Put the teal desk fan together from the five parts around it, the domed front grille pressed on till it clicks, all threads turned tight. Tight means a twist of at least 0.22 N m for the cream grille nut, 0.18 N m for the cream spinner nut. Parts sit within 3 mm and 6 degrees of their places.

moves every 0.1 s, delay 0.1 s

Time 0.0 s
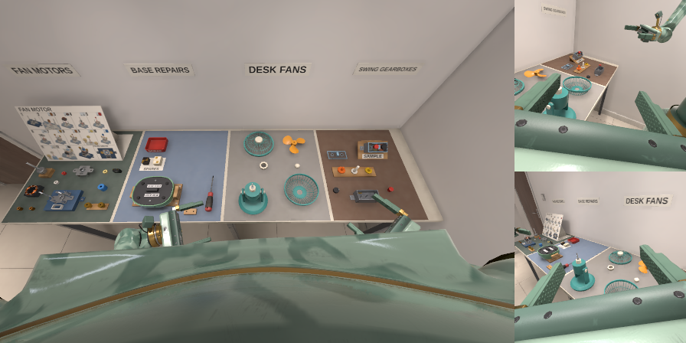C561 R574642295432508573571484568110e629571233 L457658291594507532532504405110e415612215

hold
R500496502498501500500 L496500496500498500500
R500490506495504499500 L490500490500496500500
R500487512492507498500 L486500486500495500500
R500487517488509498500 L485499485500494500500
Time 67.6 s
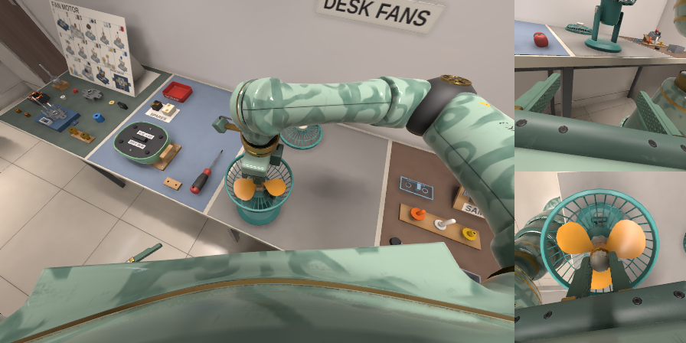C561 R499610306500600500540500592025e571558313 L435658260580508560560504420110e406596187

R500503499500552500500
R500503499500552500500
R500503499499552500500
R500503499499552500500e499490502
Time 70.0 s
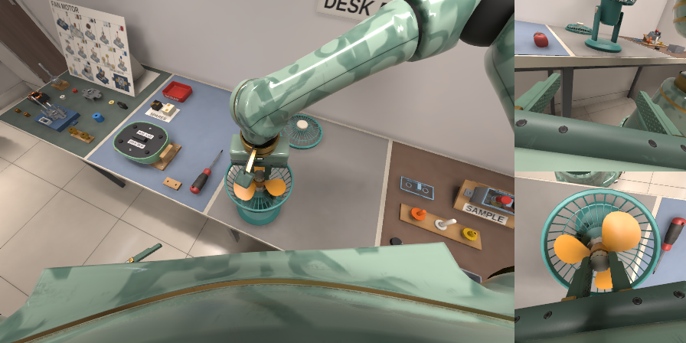C561 R499610306500600500400500508025e564524315 L435658260580508560560504420110e406595186

hold
hold
R499501499
R499500499500501500513
hold
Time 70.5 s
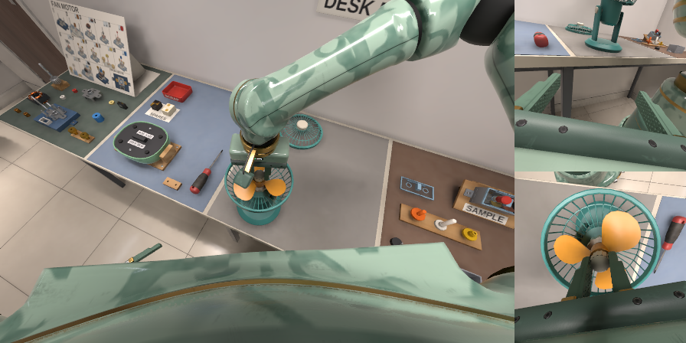C561 R499610305500600500400500509033e564524314 L435657260580508560560504420110e406595186

R500500500500500501500
hold
R501500500500496500500
R500500500500478500500
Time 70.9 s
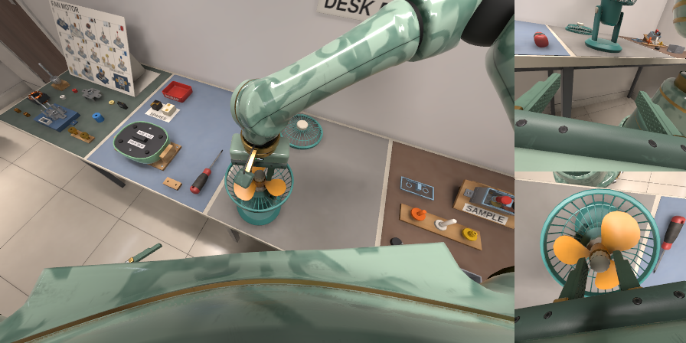C561 R499610306500600500400500501038e564524315 L435658260580508560560504420110e406595186

R499499499500459500500
R500500500500450500500
R501500500500449500500
R501500500500448500500
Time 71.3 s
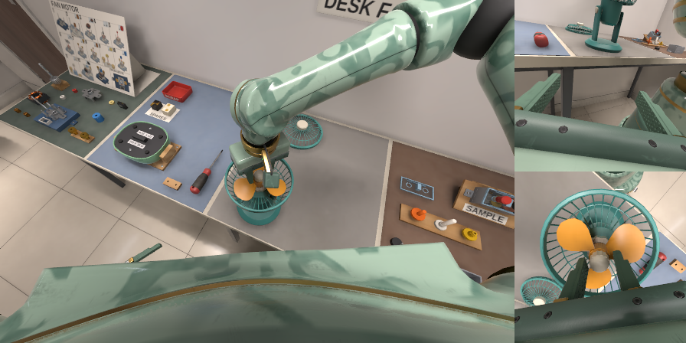C561 R499610306500600500426500433038e567530315 L435658260580508560560504420110e406595186

R500500500500448500500
R500500500500449500500
R500500500501449500500e503516500
R500500500501448500500
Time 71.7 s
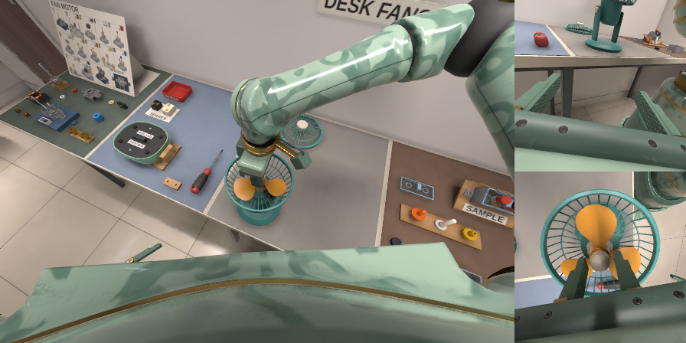C561 R499610306500600500486500401038e569536315 L435658260580508560560504420110e407595186

R500500500500448500500
R500500500500449500500
R500500500501449500500
R500500499501448500500e502517498
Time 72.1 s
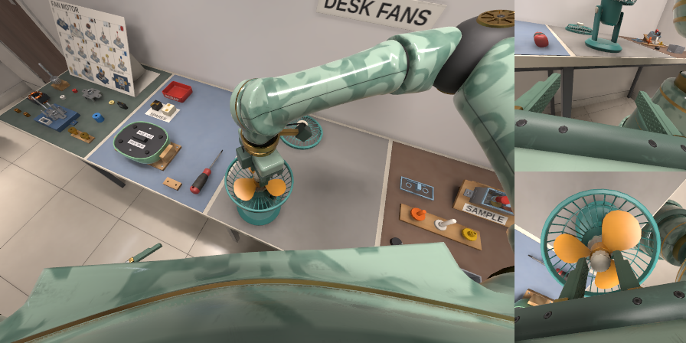C561 R499610306500600500561500421038e570542315 L435658260580508560560504420110e407596186

R500499499500448500500
R500500500500449500500
R500500500500449500500
R500500500501449500500
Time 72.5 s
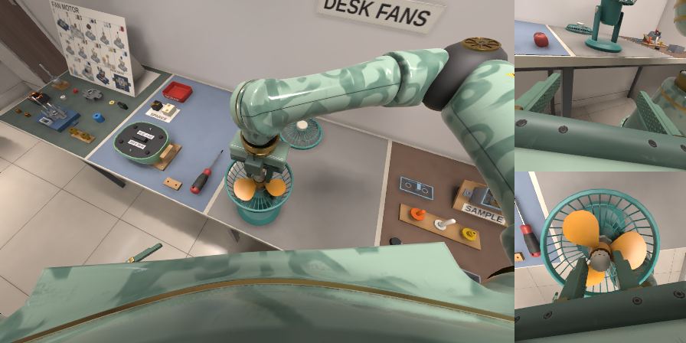C561 R499610306500600500599500488038e571549314 L435658260580508560560504420110e407596187

R500500500501448500500
R500500500500449500500e501516497
R500500500500448500500
R501500500500449500500
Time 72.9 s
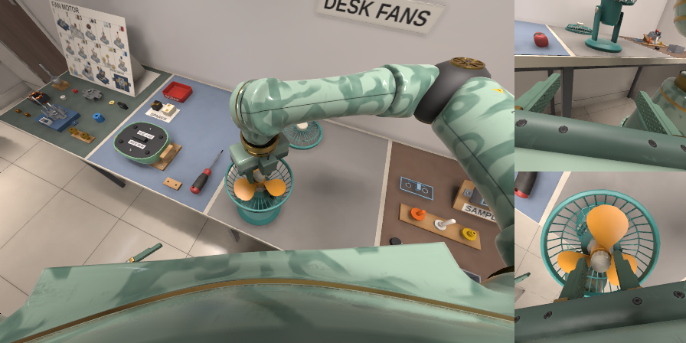C561 R499610306500600500578500562038e571556313 L435658260580508560560504420110e407596187

R500500499500449500500
R500500499500449500500e499516496
R500499500500449500500
R500500500500448500500
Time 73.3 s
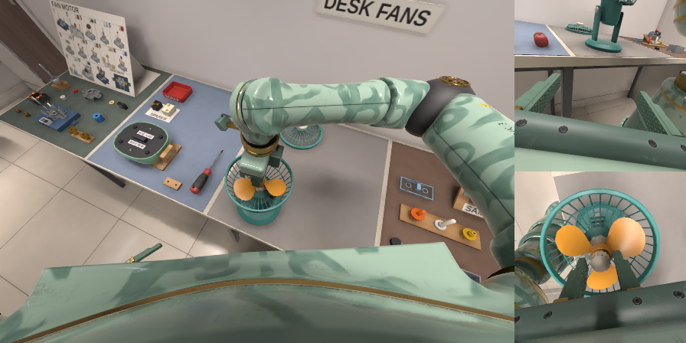C561 R499610306500600500511500599038e571562311 L435658260580508560560504420110e407596186

R500500500501452500500
R500500500501470500500
R500500500500490500500
hold
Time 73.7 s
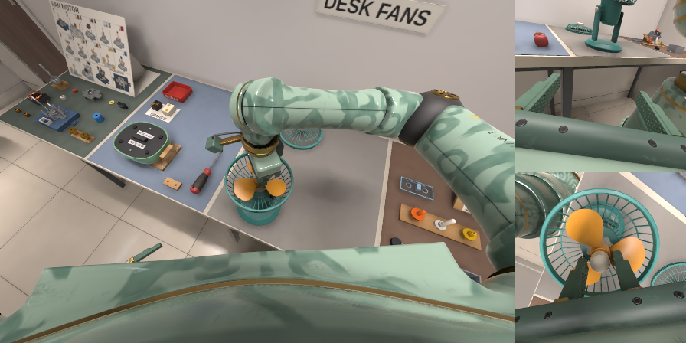C561 R499610306500600500465500594038e570565310 L435658260580508560560504420110e407596186

hold
hold
R500499499500500500462
hold
hold
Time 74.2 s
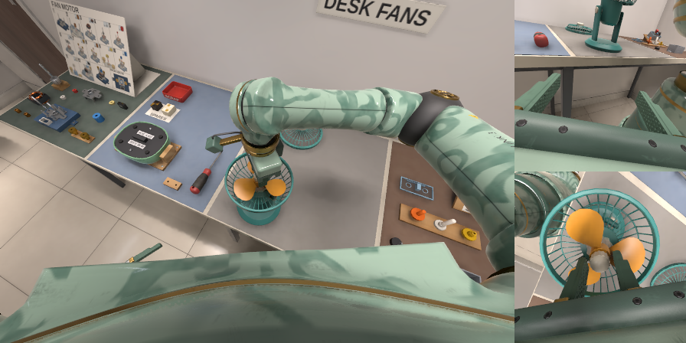C561 R499610306500600500465500594025e570565310 L435658260580508560560504420110e407596186

hold
R500500500500504500500
R500500500500522500500e501497501
R500501500500542500500
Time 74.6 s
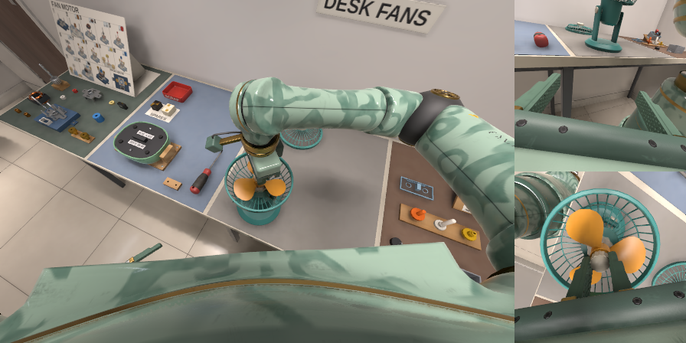C561 R499610306500600500479500598025e570565311 L435658260580508560560504420110e407596187

R500501500500550500500
R500502499500551500500
R500502499500551500500e501489503
R500502499500551500500
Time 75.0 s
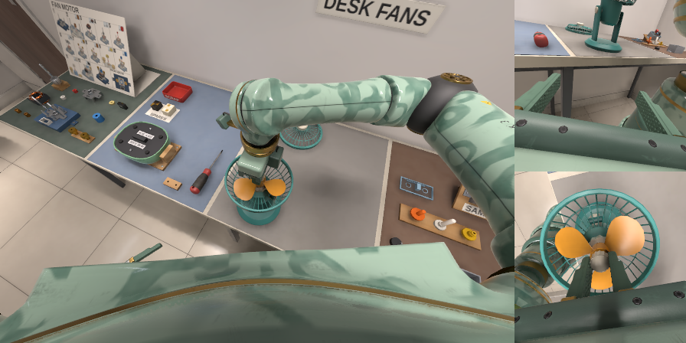C561 R499610306500600500554500584025e571558312 L435658260580508560560504420110e407596187

R500502499500551500500
R500502499500552500500
R500502499500552500500e500490502
R500502499500551500500
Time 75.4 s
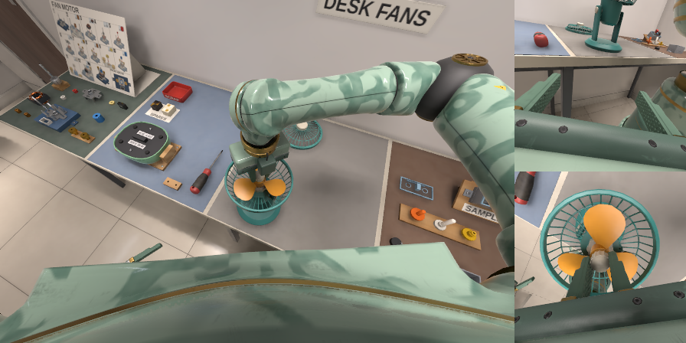C561 R499610306500600500599500511025e571552314 L435658260580508560560504420110e407596187

R500502499500551501500
R500502499500552501500
R500502499500552500500
R500502499500551500500
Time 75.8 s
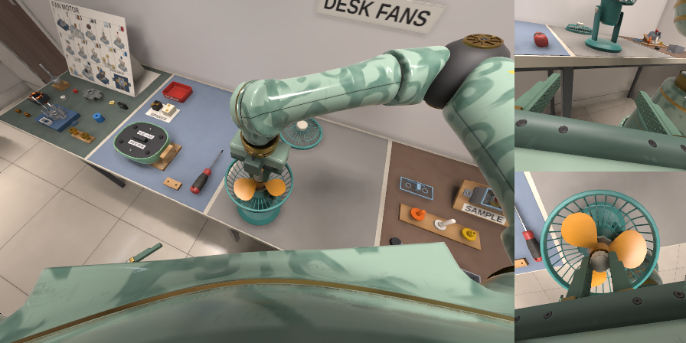C561 R499610306500600500583500444025e570545315 L435658260580508560560504420110e407596187

R500502499500551501500e499492501
R500502499500552500500
R499502499500552500500
R499502499500551501500
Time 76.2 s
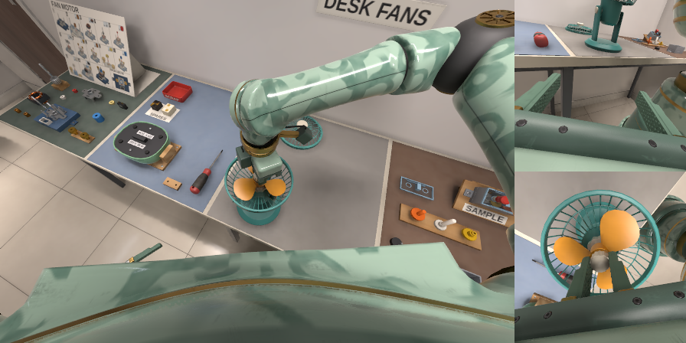C561 R499610306500600500509500400025e569539315 L435658260580508560560504420110e406596186

R499502499500551501500
R499502499500551500500
R499502499500552500500e495491500
R500502499500552500500
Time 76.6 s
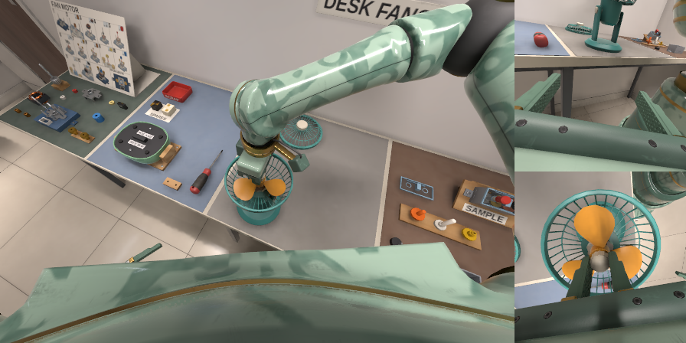C561 R499610306500600500443500418025e567534315 L435658260580508560560504420110e406596187

R500502499500551500500
R500502499500551500500
R499502499500551501500
R499502499500548500500
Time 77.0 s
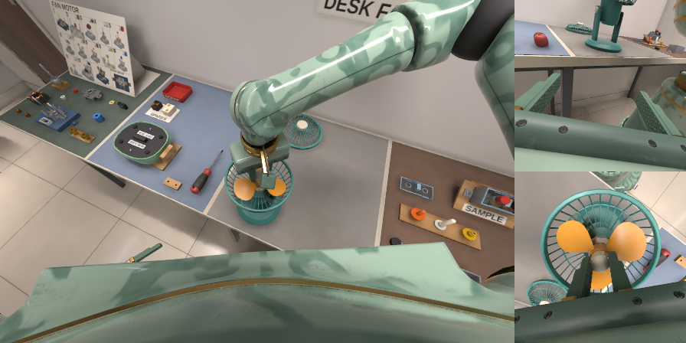C561 R499610306500600500400500491025e565527315 L435658260580508560560504420110e406596187

R500501499500530500500
R500500499500511501513
hold
R500500499500499500500
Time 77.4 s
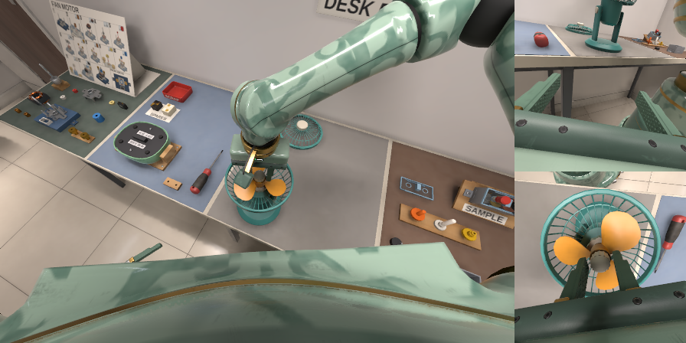C561 R499610306500600500400500510038e564525315 L435658260580508560560504420110e407596186

hold
R500499500500496500500
R500499500500478500500
R500500500500458500500e507516502
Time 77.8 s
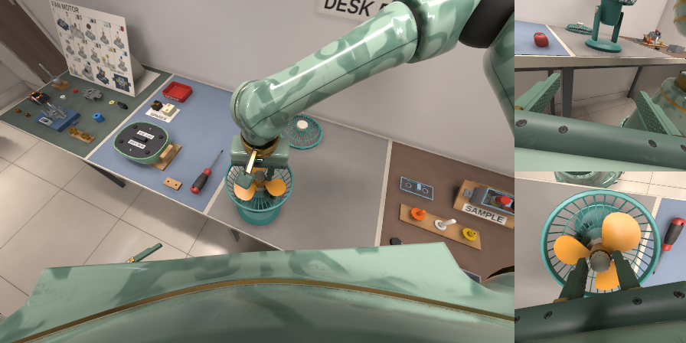C561 R499610305500600500401500485038e565526315 L435658260580508560560504420110e407596187

R500500500500450500500
R500500500500449500500
R500500500500448500500
R500500500500449500500
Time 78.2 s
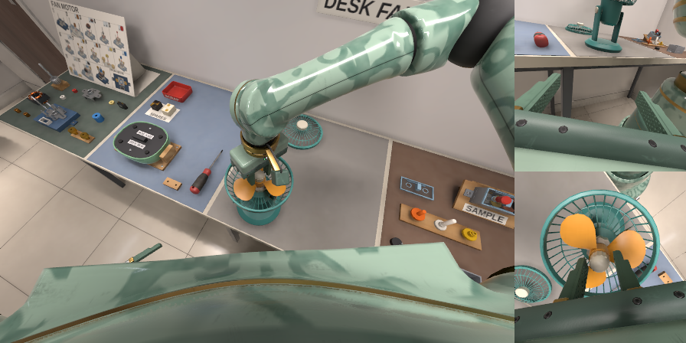C561 R499610305500600500433500426038e567533315 L435658260580508560560504420110e407596186

R501500500500448500500
R500500500501449500500
R500500500501449500500
R500500500500448500500
